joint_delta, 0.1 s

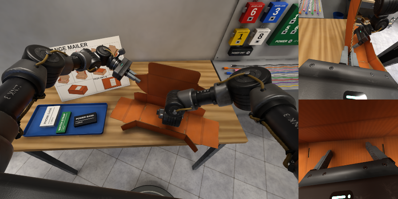R joints 76 2 -121 87 -55 -50 -4, 559 -49 18, 61 -2 -79, -3 -100 0, 104. L joints 80 21 -130 43 24 72 -99, 635 127 178, -23 -87 -44, -96 27 -2, 5. Torso joints 858. Base. Head 7 53. Camera 120 11 696, 60 7 -79, 12 -99 0

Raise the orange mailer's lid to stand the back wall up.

R495499489485530513472501 L487462504425483568485501 T499 B500500500
